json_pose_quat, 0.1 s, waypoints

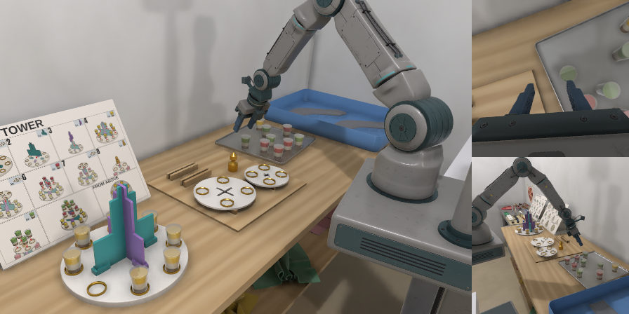R 625 -264 107, 41 -19 -89, -40 -91 1, 54. Camera 30 962 630, 41 -81 -43, -88 -47 6
{"arm": {"position": [0.625, -0.264, 0.107], "rotation": [0.051, 0.952, -0.201, 0.226], "gripper": 0.054}}

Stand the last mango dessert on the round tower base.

{"arm": {"position": [0.645, -0.370, 0.102], "rotation": [0.060, 0.946, -0.224, 0.227]}}
